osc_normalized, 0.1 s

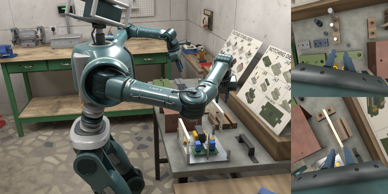R 540 -60 1021, 12 33 -94, 97 -26 4, 27. L 443 350 1053, 33 10 -94, -32 -92 -21, 26. Base. Camera 116 -1168 1524, 7 92 -38, 99 -9 -4

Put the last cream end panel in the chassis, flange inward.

[0.042, 0.135, -0.030, 0.006, 0.013, 0.110, 0.50, 0.000, 0.000, 0.000, 0.000, 0.000, 0.000, 0.53, 0.000, 0.000, 0.000]
